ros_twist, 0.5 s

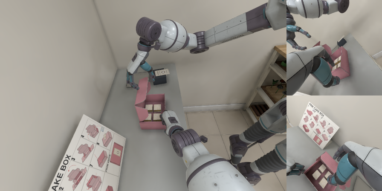R 660 -102 1105, -22 -1 -98, 92 34 -21, 68, tips 22 14 153, 30 102 155, 6 104 154. L 560 26 909, 35 -28 -90, -24 90 -37, 26, tips 22 -26 154, 22 -91 154, 8 -54 93. Base. Camera 515 432 1549, 21 -69 -69, -98 -13 -17

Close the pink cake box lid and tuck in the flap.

right_twist: {linear: {x: 0.064, y: 0.006, z: -0.022}, angular: {x: -0.11, y: 0.05, z: -0.56}}
right_gripper: {position: 0.065}
right_thumb: {thumb_x: -0.003, thumb_y: -0.018, thumb_z: 0.001}
right_index: {index_x: 0.000, index_y: 0.010, index_z: 0.002}
right_middle: {middle_x: 0.000, middle_y: -0.002, middle_z: 0.001}
left_twist: {linear: {x: 0.002, y: -0.007, z: -0.026}, angular: {x: 0.00, y: 0.00, z: 0.00}}
left_gripper: {position: 0.026}
left_thumb: {thumb_x: 0.000, thumb_y: 0.000, thumb_z: 0.000}
left_index: {index_x: 0.000, index_y: 0.000, index_z: 0.000}
left_middle: {middle_x: 0.000, middle_y: 0.000, middle_z: 0.000}
cmd_vel: {linear: {x: 0.000, y: 0.000}, angular: {z: 0.000}}
